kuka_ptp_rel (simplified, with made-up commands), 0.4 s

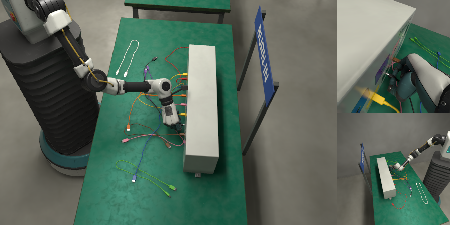R joints -3 41 64 -3 -71 137, 284 -692 36, 29 -27 -92, -63 -77 3, 1, tips 18 34 107, 19 54 109, 6 46 62, -10 43 56, -22 42 51. Torso joints 439. Base. Camera -330 -1269 1344, 39 42 -82, 76 -64 3

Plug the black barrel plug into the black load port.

PTP_REL {A1 0.14, A2 -0.07, A3 -0.03, A4 -0.08, A5 -0.07, A6 -0.06}
GRIP(0.0)
SET_thumb({thumb_x 2.4, thumb_y 10.6, thumb_z -9.5})
SET_index({index_x 2.7, index_y -8.5, index_z -11.0})
